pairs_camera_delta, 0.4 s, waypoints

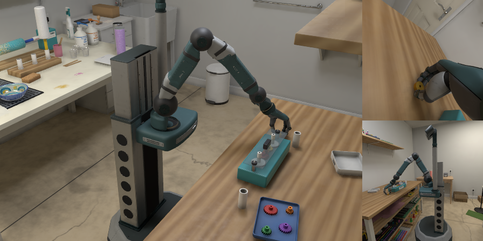R 461 61 1775, 4 92 40, 100 -7 6, 21, tips 15 30 124, 24 66 125, 6 65 125. Base. Camera 925, 0 -88 -48

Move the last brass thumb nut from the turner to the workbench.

position x=+0 y=+0 z=+0 rotation rx=-0.4 ry=-0.4 rz=-0.1 grip=+16 thumb thumb_x=+0 thumb_y=-10 thumb_z=+0 index index_x=+0 index_y=+9 index_z=+0 middle middle_x=+0 middle_y=+9 middle_z=+0 | base forward=+0 left=+0 turn_left=+0.0
